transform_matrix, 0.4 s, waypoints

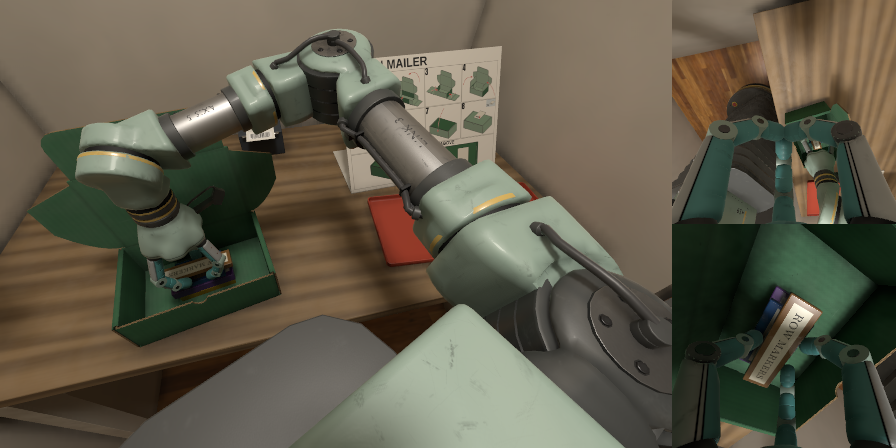R 459 -6 861, 0 0 -100, -98 22 -1, 42, tips 0 -35 147, 20 16 145, -20 17 144. L 491 256 1116, 0 0 -100, 100 -5 0, 0, tips 0 8 133, 7 -4 133, -6 -4 133. Base. Head -36 49. Camera 89 -44 1302, 53 -39 -75, -59 -81 0
right matrix: -0.218 -0.976 0.005 0.459 -0.976 0.218 -0.005 -0.006 0.003 -0.006 -1.000 0.861; gripper: 0.042; thumb: 0.000 -0.035 0.147; index: 0.020 0.016 0.145; middle: -0.020 0.017 0.144
left matrix: 0.045 0.999 -0.005 0.491 0.999 -0.045 -0.001 0.256 -0.001 -0.005 -1.000 1.116; gripper: 0.000; thumb: 0.000 0.008 0.133; index: 0.007 -0.004 0.133; middle: -0.006 -0.004 0.133
base: 0.000 0.000 0.000
head: -0.628 0.847

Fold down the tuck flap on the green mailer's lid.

right matrix: -0.225 -0.974 0.002 0.459 -0.974 0.225 0.002 -0.007 -0.003 -0.002 -1.000 0.862; gripper: 0.065; thumb: 0.000 -0.041 0.147; index: 0.034 0.020 0.147; middle: -0.033 0.020 0.146
left matrix: 0.045 0.999 -0.005 0.492 0.999 -0.045 0.001 0.256 0.001 -0.005 -1.000 1.116; thumb: 0.000 0.005 0.131; index: 0.003 -0.001 0.131; middle: -0.003 -0.002 0.131
base: -0.001 0.000 0.000
head: -0.626 0.848
